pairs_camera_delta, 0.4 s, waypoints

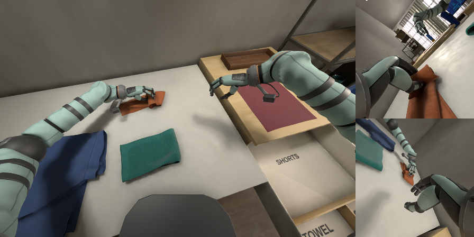R 156 -90 461, -25 45 86, -91 -41 -5, 30, tips 12 18 104, 18 61 105, 3 61 105. L -131 -99 582, 59 28 76, -76 51 40, 15, tips 12 -26 104, 18 -51 106, 3 -55 106. Base. Head 0 42. Camera 1233, 0 -54 -84

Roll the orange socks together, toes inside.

R: position x=+0 y=+0 z=+0 grip=-1 thumb thumb_x=+0 thumb_y=+0 thumb_z=+0 index index_x=+0 index_y=+0 index_z=+0 middle middle_x=+0 middle_y=+0 middle_z=+0 | L: position x=+5 y=-2 z=-1 grip=+31 thumb thumb_x=+2 thumb_y=+16 thumb_z=+1 index index_x=-1 index_y=-17 index_z=+0 middle middle_x=+1 middle_y=-14 middle_z=-1 | base forward=+0 left=+0 turn_left=+0.0
